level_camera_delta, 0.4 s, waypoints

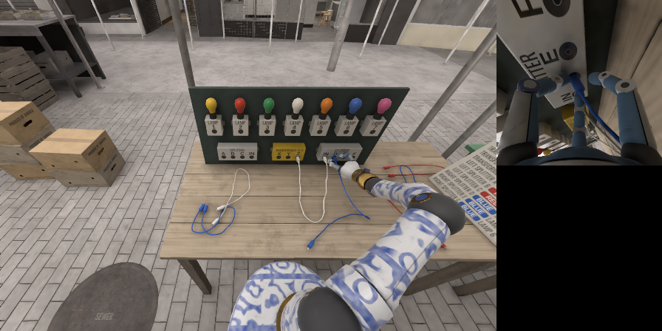R 441 675 691, -25 31 92, -58 71 -40, 33, tips 0 -25 145, 22 13 146, -21 12 146. Base. Head 0 46. Camera 774, 0 72 70, 100 0 0

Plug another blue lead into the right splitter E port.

R517478467500500500505t500498502i501500500m498501500 B500500500
